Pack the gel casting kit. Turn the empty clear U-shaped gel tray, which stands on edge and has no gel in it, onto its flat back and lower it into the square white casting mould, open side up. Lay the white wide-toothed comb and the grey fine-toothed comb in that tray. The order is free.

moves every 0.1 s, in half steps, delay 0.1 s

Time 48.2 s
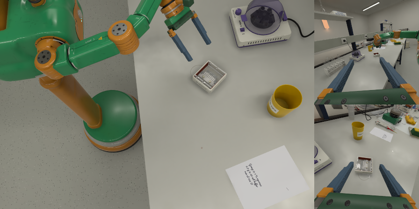C569 R513696366550564442429492430080e458657356 L440664478571506430430505429080e366657479

done
